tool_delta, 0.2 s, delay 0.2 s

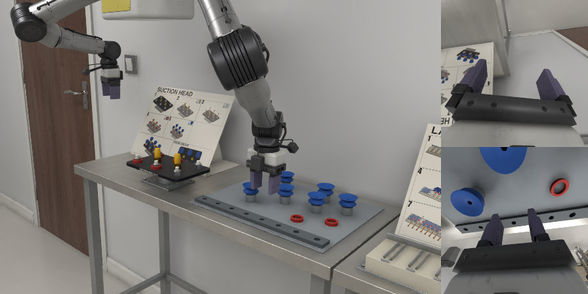R 126 413 1120, 0 100 0, 74 0 -67, 48. L -437 258 1745, 0 100 0, -50 0 86, 94. Base. Camera 489, 0 26 97, 100 -1 0

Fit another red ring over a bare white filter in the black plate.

R515580515500500500500 L500500500 B500500500
